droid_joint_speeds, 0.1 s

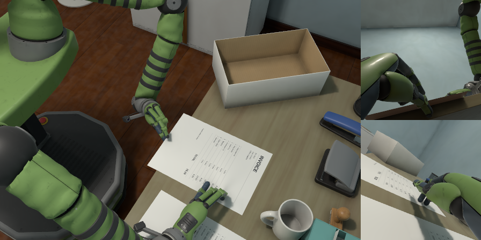R joints -6 76 -20 69 -87 -66 37, 753 -14 -18, 17 56 -81, 22 78 58, 0, tips 54 104 113, 23 93 143, 6 94 144. L joints 37 87 7 108 -84 -108 -34, 545 123 0, 83 -56 -3, -4 0 -100, 8, tips 16 -24 147, 15 -62 144, 6 -33 82. Torso joints 434. Camera 865 -338 909, -28 49 -82, 88 48 -2

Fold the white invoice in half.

[0.01, 0.02, 0.00, -0.01, 0.00, 0.00, 0.00, 1.00, 0.000, 0.000, 0.000, 0.000, 0.000, 0.000, 0.000, 0.000, 0.000, 0.11, 0.02, 0.08, -0.03, -0.08, 0.11, 0.02, 0.95, 0.000, 0.000, 0.000, 0.000, 0.000, 0.000, 0.000, 0.000, 0.000, 0.008]
